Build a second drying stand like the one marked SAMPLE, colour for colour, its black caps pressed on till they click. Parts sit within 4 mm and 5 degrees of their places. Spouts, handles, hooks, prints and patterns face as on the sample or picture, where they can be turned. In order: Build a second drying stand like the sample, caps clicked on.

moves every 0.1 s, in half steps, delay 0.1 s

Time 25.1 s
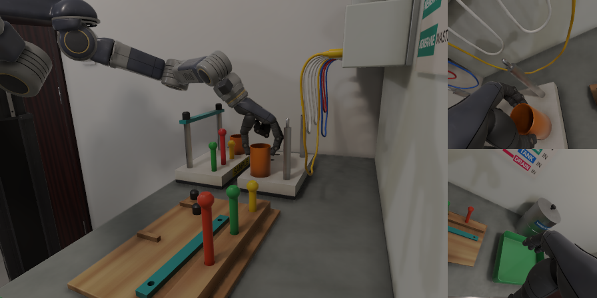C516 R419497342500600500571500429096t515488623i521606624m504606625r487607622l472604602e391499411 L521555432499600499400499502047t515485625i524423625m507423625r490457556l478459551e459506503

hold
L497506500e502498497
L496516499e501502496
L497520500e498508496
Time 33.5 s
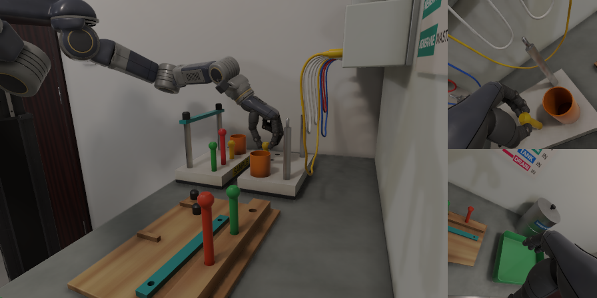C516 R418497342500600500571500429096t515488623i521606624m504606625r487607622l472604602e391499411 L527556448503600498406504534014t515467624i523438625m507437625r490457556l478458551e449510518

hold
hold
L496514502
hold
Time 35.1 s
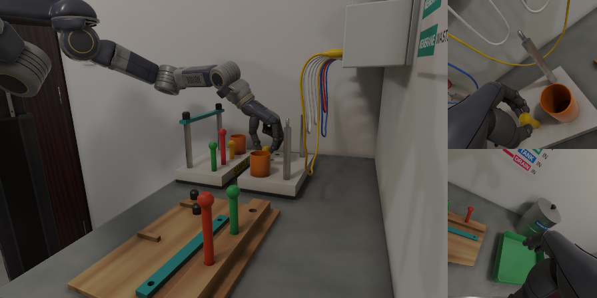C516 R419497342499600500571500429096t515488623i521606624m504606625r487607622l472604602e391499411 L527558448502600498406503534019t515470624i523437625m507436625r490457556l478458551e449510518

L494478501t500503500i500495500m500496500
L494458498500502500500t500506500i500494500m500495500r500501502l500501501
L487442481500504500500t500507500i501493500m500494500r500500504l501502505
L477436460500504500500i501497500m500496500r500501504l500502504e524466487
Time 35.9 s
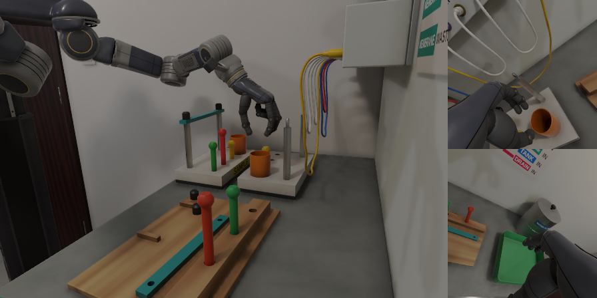C516 R419497342500600500571500429096t515488623i521606624m504606625r487607622l472604602e391499411 L518541430501600498408502539034t514478624i524429625m507428625r490460563l479462557e457503510

L450478407500508500500r500500502e531480438
L450482407500508500500l500500501e527484436
L449486406500508500500r500500502e525486429
L449486406500508500500l500499501
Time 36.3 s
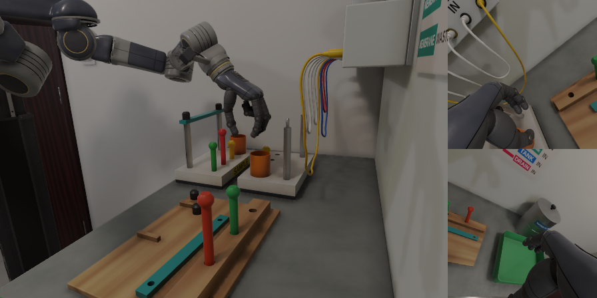C516 R419497342500600500571500429096t515488623i521606624m504606625r487607622l472604602e391499411 L507537409501600499410501545034t514478624i524429625m507428625r490460565l479462559e463499497

L449486406500508500500
L449488406500508500500
L449490406500508500500e508482415
L450490407500508500500
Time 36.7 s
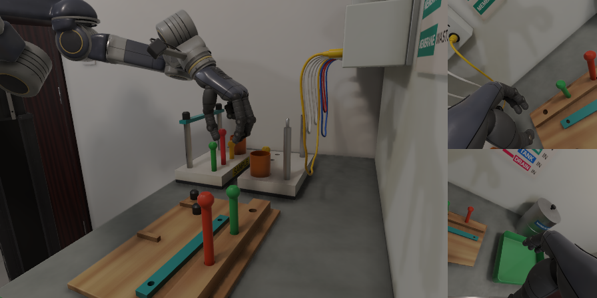C516 R419497342500600500571500429096t515488623i521606624m504606625r487607622l472604602e391499411 L497535388500600499413501550034t514478624i524429625m507428625r490460566l478461559e466496479

L453490404500508500500
L457494401500508500500
L462496400500508500500e482486407
L469496401500508500500e476478405
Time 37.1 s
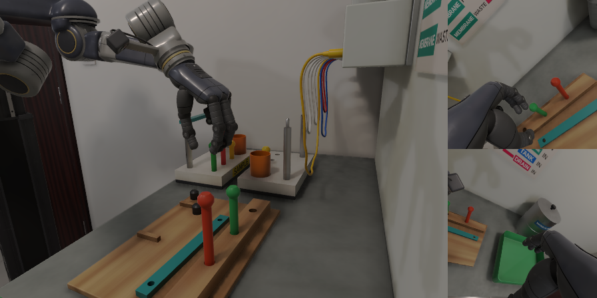C516 R419497342500600500571500429096t515488623i521606624m504606625r487607622l472604602e391499411 L488534366500600500417500555034t514478624i524429625m507428625r490460566l478461559e464493459

L482500400498506499500
L496506407498504499500
L514512434498504499500
L524512463
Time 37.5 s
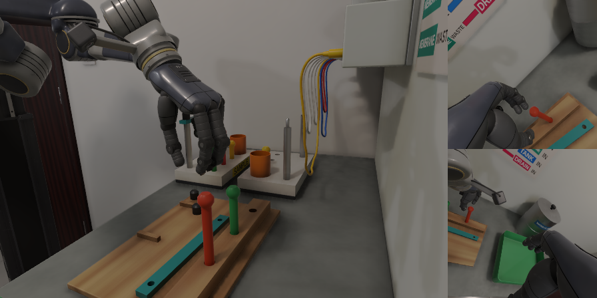C516 R418497341500600500571500429096t515488623i521606624m504606625r487607622l472604602e391499412 L488536347500600500419500558034t514478624i524429625m507428625r490460566l478461559e456490441

L516508487
L506502499
hold
L498498503
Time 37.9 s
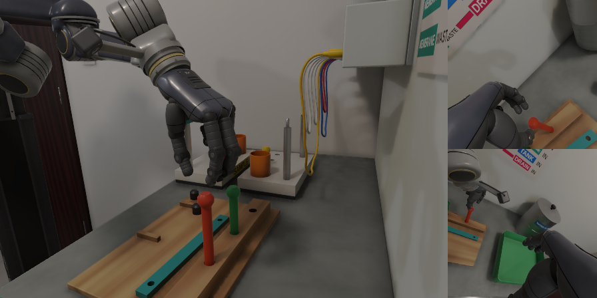C516 R419497342500600500571500429096t515488623i521606624m504606625r487607622l472604602e391499412 L490537345500600500419500559034t514478624i524429625m507428625r490460566l478461559e455491438

L498500503
L500512503500502500500
L502524504
L502530504
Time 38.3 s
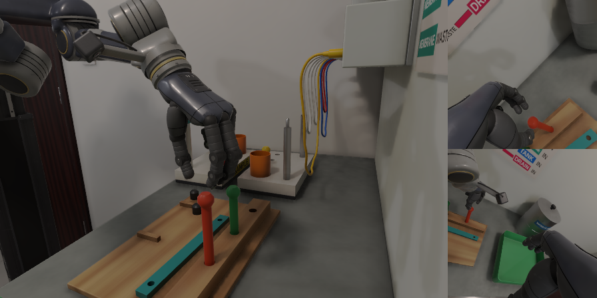C516 R418497342500600500571500429096t515488623i521606624m504606625r487607622l472604602e391499412 L491540345500600500420500559034t514478624i524429625m507428625r490460566l478461559e455492439

L500530503t501497500i500503500m500504500
L497526500t501496500i500504500
L497518500i500504500m500505500
L496510502t500497500i500504500m500505500
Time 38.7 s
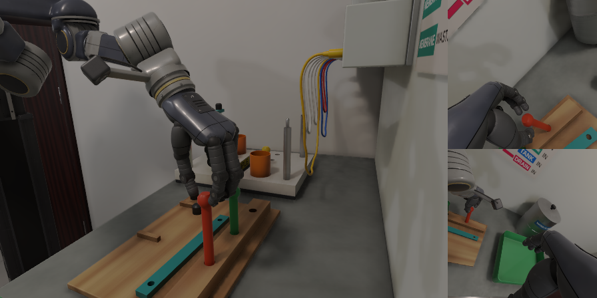C516 R419497342500600500571500429096t515488623i521606624m504606625r487607622l472604602e391499412 L491546345500600500420500559027t515474624i524432625m507432625r490460566l478461559e454495439

Lt500497500i500504500m500505500
Li500504500m500505500
Lt500497500i500504500m500505500
Lt500497500i500504500m500505500
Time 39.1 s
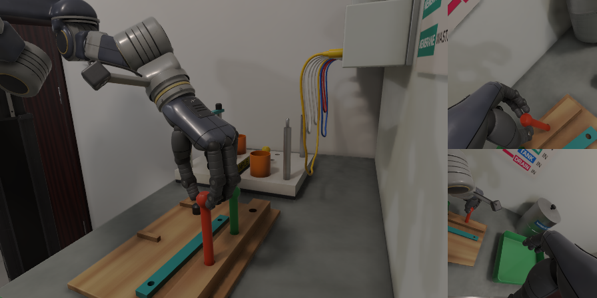C516 R419497342500600500571500429096t515488623i521606624m504606625r487607622l472604602e391499412 L491546345500600499420500559020t515472624i524437625m507438625r490460566l478461559e454495439

Lt500501500i500504500m499500500
Li500505500
Lt500495499i499501500m500503499
Lt501488498i499502499m500506498r500499498l501500498
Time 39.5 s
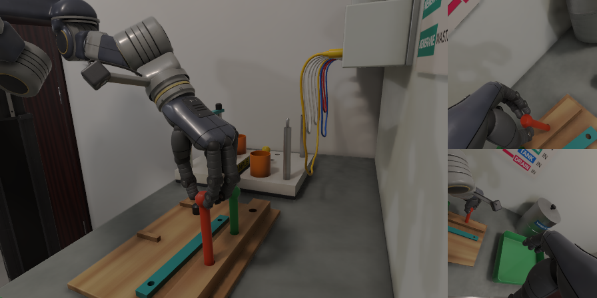C516 R419497342500600500571500429096t515488623i521606624m504606625r487607622l472604602e391499412 L491546345500600499420500559019t515474624i524440626m506439625r490460566l478461559e454495439

Lt501489498r500500497
Li499504498l501500497
L498500503t501490497r500500497
Lr500500497l500500498
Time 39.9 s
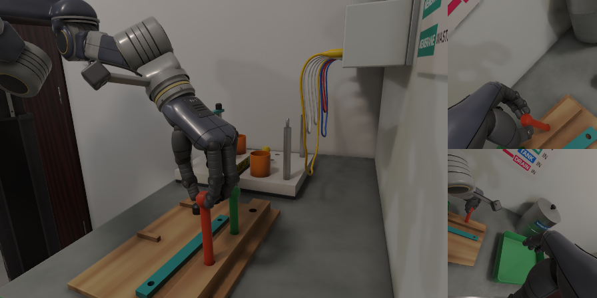C516 R419497342500600500571500429096t515488623i521606624m504606625r487607622l472604602e391499412 L491546345500600499420500559017t515471624i524439625m506440625r490460563l479461556e454496439

Lm500506498r500500497l500500498
Lr500500497l500500498
hold
L497488500i499505499r500499497l500499498
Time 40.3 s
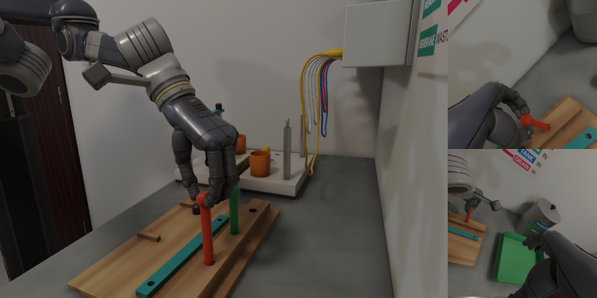C516 R419497342500600500571500429096t515488623i521606624m504606625r487607622l472604602e391499412 L491546346500600499420500559017t516471624i524439625m507440625r490460560l479460554e454496439

L497470500t500489498l500499498e502480494
L497450508t500489497r500499498
L496440519r500499498l500499498
L495442543502498501500t500488497m499506497
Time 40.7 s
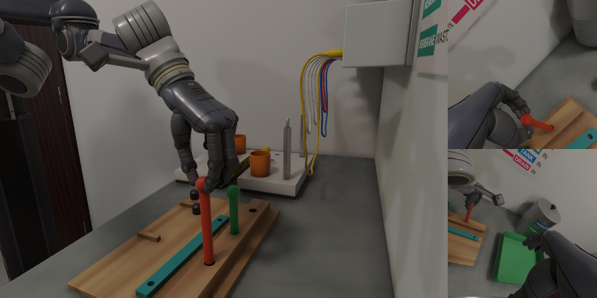C516 R419497341500600500571500429096t515488623i521606624m504606625r487607622l472604602e391499412 L491537347500600499420500559016t516471624i523439625m507440626r490459557l478459552e456491441

L495450574502494501500i499506498m499507497r499499499l500499499
L494464596500494500500t500487497r499498499e539494583
L494478603500494500500t500486496m500507497
L495486606502492501500
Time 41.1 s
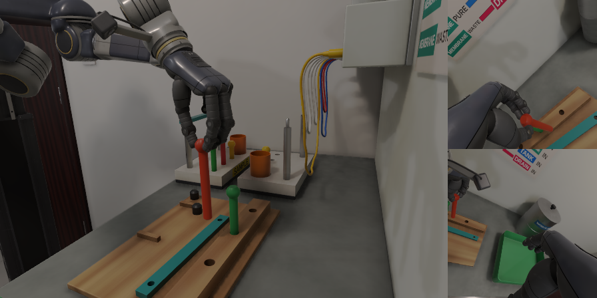C516 R419497342500600500571500429096t515488623i521606624m504606625r487607622l472604602e391499412 L490529366500600499417501556016t515471624i523439625m506440625r490457556l478458551e464490459

L496490607502492501500
L502494606502492501500
L509496606502492501500e505508591
L515498605502490501500e499506589
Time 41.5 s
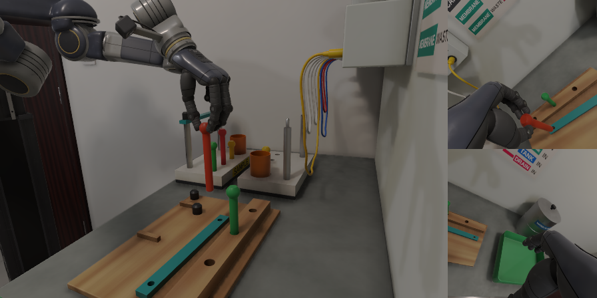C516 R419497342500600500571500429096t515488623i521606624m504606625r487607622l472604602e391499411 L491527389500600499414500551016t515471624i523439625m506440625r490457556l478458551e466493480

L518498603502490501500e492508585
L524498602502492501500e486510583
L528500600500492500500e480512581
L531502599500490500500e475512578
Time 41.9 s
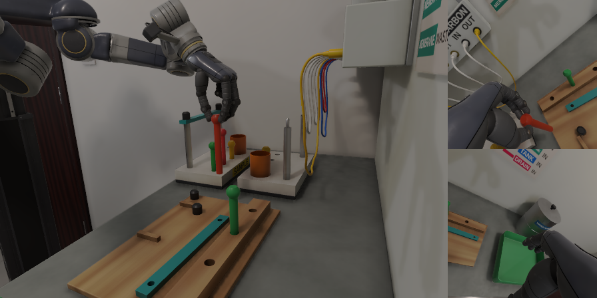C516 R419497342500600500571500429096t515488623i521606624m504606625r487607622l472604602e391499411 L496527411500600499410500544016t515471624i523439625m506440625r490457556l478458551e463495499

L532502598502490501500e472512571
L536502596503492500500e469510569
L539502595501492498500e466508566
L541502595500492500500e466510556
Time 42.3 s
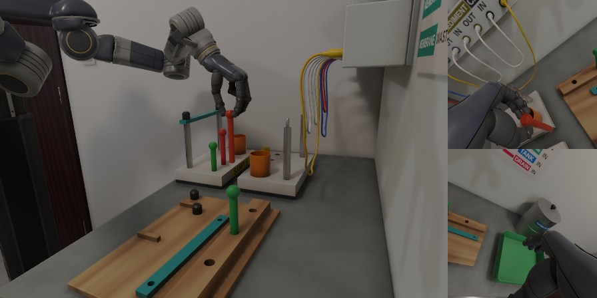C516 R419497342500600500571500429096t515488623i521606624m504606625r487607622l472604602e391499411 L505528433500600500408500538016t515471624i523439625m506440625r490457556l478458551e456498515

L545502592500492500500e468510546
L550502589500492500500e471502541
L558502584500492500500
L565504575501492498500
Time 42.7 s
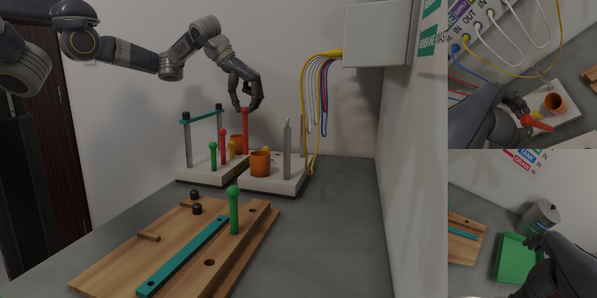C516 R419497342500600500571500429096t515488623i521606624m504606625r487607622l472604602e391499411 L516529453500600500405500532016t515471624i523439625m506440625r490457556l478458551e449499525

L570510561501494498500
L566512541500496500500e510496490
L553512515500496500500e515494481
L532508500e515494481
